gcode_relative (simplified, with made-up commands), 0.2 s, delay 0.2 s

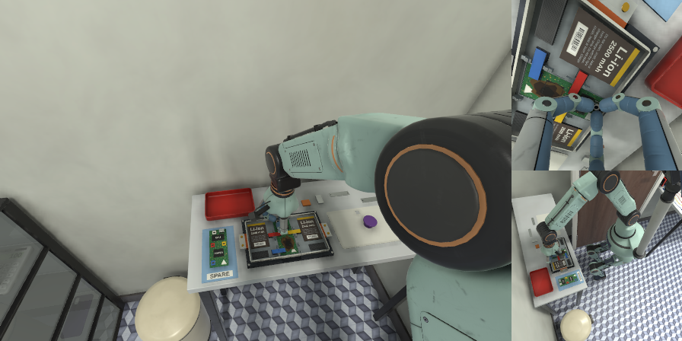R 470 184 813, 5 1 -100, 97 23 5, 10, tips 0 -13 133, 11 7 132, -11 6 132. Base. Camera 68 217 1390, 73 6 -68, 8 -100 0

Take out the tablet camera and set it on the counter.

G91 G1 X0.0 Y0.0 Z0.0 A0.0 B0.0 C0.0 S0.0
M100 (thumb) 0.0 0.2 -2.3
M100 (index) -2.7 -1.6 -2.9
M100 (middle) 2.7 -0.8 -2.8
